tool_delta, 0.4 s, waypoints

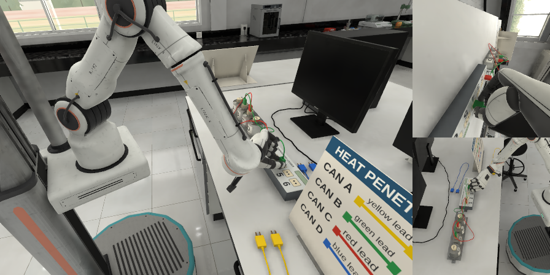R 244 522 600, 81 56 16, -20 2 98, 6, tips 20 48 176, 22 87 178, 10 64 89, -14 61 79, -31 60 72. Camera 590, -2 56 83, 100 4 0

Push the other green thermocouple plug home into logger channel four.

R500500500500500500505t500496500i500503500m500500500r500500500l501499501
